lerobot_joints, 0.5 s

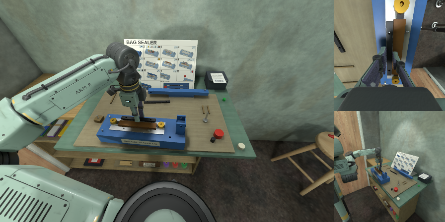R joints -79 101 71 122 -110 -99 52, 593 105 116, 0 0 -100, -99 14 0, 14. Torso joints 610. Base. Camera 236 -3 520, 69 -2 -73, -4 -100 0
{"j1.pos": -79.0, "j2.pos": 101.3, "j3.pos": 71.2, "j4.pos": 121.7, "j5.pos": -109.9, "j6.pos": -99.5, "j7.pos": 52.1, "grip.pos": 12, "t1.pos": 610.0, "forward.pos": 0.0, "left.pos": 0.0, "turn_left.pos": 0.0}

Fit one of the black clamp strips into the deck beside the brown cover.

{"j1.pos": -79.0, "j2.pos": 100.8, "j3.pos": 71.8, "j4.pos": 122.1, "j5.pos": -109.3, "j6.pos": -99.2, "j7.pos": 52.2, "grip.pos": 8, "t1.pos": 610.0, "forward.pos": 0.1, "left.pos": 0.0, "turn_left.pos": 0.0}
